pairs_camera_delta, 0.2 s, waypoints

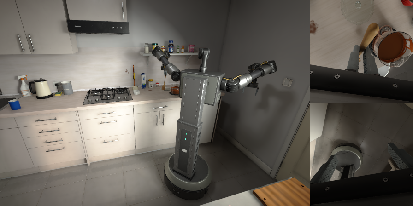R 1045 -109 1642, -1 92 40, 81 24 -53, 110. L 147 -391 2039, 10 83 54, 93 11 -34, 11. Base. Camera 1618, 1 -92 -40

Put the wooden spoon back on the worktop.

R: position x=+0 y=+0 z=+0 | L: position x=-55 y=-4 z=+25 rotation rx=+1.7 ry=-23.7 rz=-13.2 grip=-11 | base forward=+0 left=+0 turn_left=+0.0
